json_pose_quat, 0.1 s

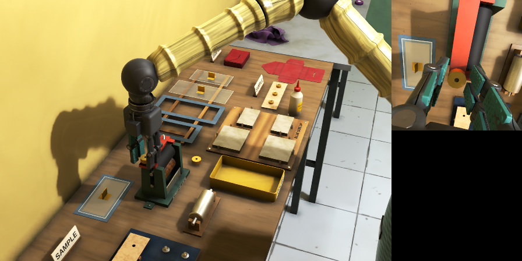R 799 56 141, 0 0 -100, -99 13 0, 36. Camera 311 946 931, 30 -76 -58, -93 -37 0
{"arm": {"position": [0.799, 0.056, 0.141], "rotation": [0.002, -0.658, 0.753, 0.001], "gripper": 0.036}}

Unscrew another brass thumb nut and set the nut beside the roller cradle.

{"arm": {"rotation": [0.002, -0.659, 0.752, 0.001], "gripper": 0.017}}
